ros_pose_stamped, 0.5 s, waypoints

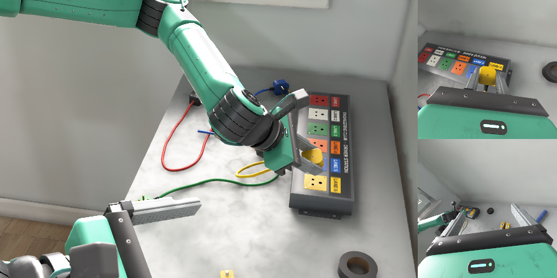R 586 -285 1135, 77 56 -30, 47 -82 -32, 110. L 736 169 895, 71 29 -65, 12 -95 -29, 35. Camera 618 -589 1514, -8 79 -61, 100 10 -1
right_pose: {position: {x: 0.5863, y: -0.2850, z: 1.1354}, orientation: {x: -0.799, y: -0.116, z: -0.522, w: 0.276}}
right_gripper: {position: 0.1100}
left_pose: {position: {x: 0.7362, y: 0.1695, z: 0.8946}, orientation: {x: -0.908, y: 0.005, z: -0.388, w: 0.159}}
left_gripper: {position: 0.0348}

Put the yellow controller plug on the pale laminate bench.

right_pose: {position: {x: 0.5861, y: -0.2851, z: 1.1354}, orientation: {x: -0.799, y: -0.117, z: -0.522, w: 0.275}}
left_pose: {position: {x: 0.7084, y: 0.0557, z: 0.8759}, orientation: {x: -0.921, y: 0.081, z: -0.382, w: -0.013}}
left_gripper: {position: 0.0249}
